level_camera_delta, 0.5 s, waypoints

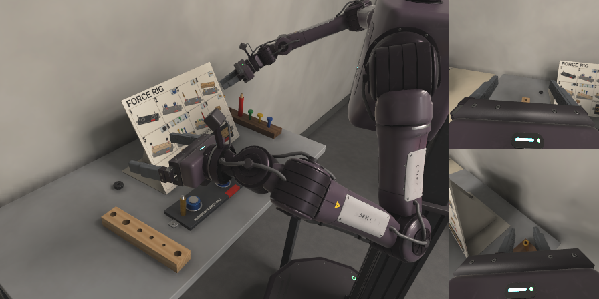R 25 547 1306, -80 57 -17, -20 0 98, 38. L -110 367 534, -86 19 47, 48 2 88, 110. Base. Camera 684, 3 55 83, 100 -5 0

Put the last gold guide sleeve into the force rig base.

R499570499500500500500 L500500500500500500500 B500500500
